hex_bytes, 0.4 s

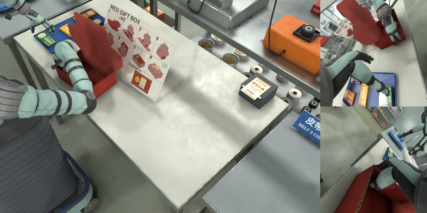R -481 1034 1059, 0 100 0, -67 0 74, 4, tips 10 26 104, 20 40 104, 2 43 104. L -585 937 1220, 0 100 0, -99 0 13, 81, tips 13 11 103, 18 -89 104, 3 -90 105. Base. Camera 1870, -1 78 62, 100 1 0

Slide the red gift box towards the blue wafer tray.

7EA82C80680A80A881FFF8008008008067EF7F3800800800800800800800800800000800800800800800800800800800800800800
